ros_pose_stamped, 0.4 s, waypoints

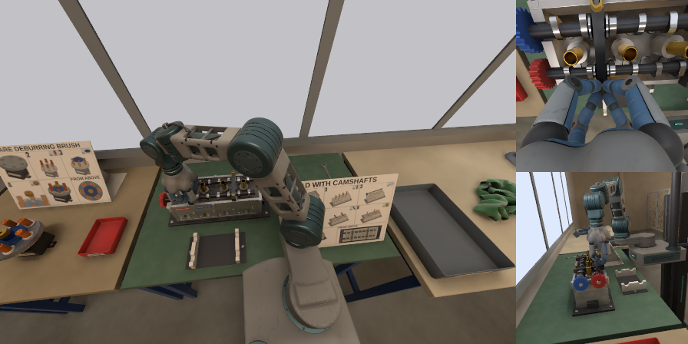R 410 385 180, 0 0 -100, -75 -66 0, 9, tips 0 -14 157, 14 0 157, 0 14 157, -13 0 157. Base. Head -6 49. Camera 18 155 743, 66 -7 -75, -10 -99 0
pose: {position: {x: 0.4102, y: 0.3845, z: 0.1800}, orientation: {x: -0.912, y: 0.410, z: 0.000, w: 0.002}}
gripper: {position: 0.0093}
thumb: {thumb_x: 0.0000, thumb_y: -0.0141, thumb_z: 0.1573}
index: {index_x: 0.0141, index_y: 0.0000, index_z: 0.1571}
middle: {middle_x: 0.0000, middle_y: 0.0143, middle_z: 0.1571}
ring: {ring_x: -0.0127, ring_y: 0.0000, ring_z: 0.1568}
base: {forward: 0.0000, left: 0.0000, turn_left: 0.000}
head: {pan: -0.101, tilt: 0.850}

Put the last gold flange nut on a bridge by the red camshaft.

pose: {position: {x: 0.4117, y: 0.3854, z: 0.1777}, orientation: {x: -0.646, y: 0.764, z: -0.003, w: -0.001}}
gripper: {position: 0.0000}
thumb: {thumb_x: 0.0000, thumb_y: -0.0048, thumb_z: 0.1526}
index: {index_x: -0.0002, index_y: 0.0000, index_z: 0.1495}
middle: {middle_x: 0.0020, middle_y: -0.0008, middle_z: 0.1491}
ring: {ring_x: 0.0009, ring_y: 0.0000, ring_z: 0.1495}
head: {pan: -0.104, tilt: 0.850}
